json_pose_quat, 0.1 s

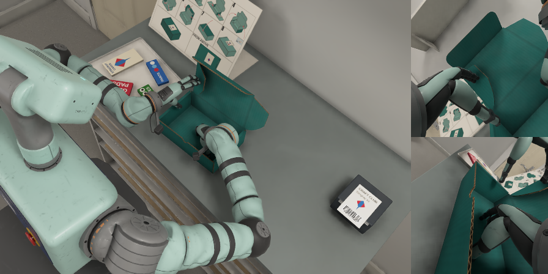R 467 -11 13, 1 2 -100, 38 93 2, 54, tips 15 -8 103, 13 81 106, 5 37 62. L 508 103 129, 72 -6 -69, -69 7 -72, 81, tips 13 11 103, 18 -89 104, 4 -92 105. Base. Camera -15 -462 1110, 39 36 -85, 72 -69 4
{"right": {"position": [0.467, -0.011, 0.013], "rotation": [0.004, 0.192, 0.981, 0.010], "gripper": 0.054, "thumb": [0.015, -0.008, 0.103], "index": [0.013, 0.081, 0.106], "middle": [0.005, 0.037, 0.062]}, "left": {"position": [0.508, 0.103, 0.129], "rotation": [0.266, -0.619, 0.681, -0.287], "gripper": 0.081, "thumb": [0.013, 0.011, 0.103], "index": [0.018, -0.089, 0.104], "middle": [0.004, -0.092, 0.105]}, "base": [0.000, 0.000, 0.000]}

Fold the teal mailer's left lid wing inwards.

{"right": {"position": [0.465, -0.012, 0.004], "rotation": [0.002, 0.190, 0.982, 0.005], "gripper": 0.039, "thumb": [0.014, -0.005, 0.103], "index": [0.016, 0.075, 0.107]}, "left": {"position": [0.476, 0.110, 0.129], "rotation": [0.265, -0.620, 0.681, -0.286], "gripper": 0.080, "index": [0.018, -0.090, 0.104], "middle": [0.004, -0.091, 0.105]}}
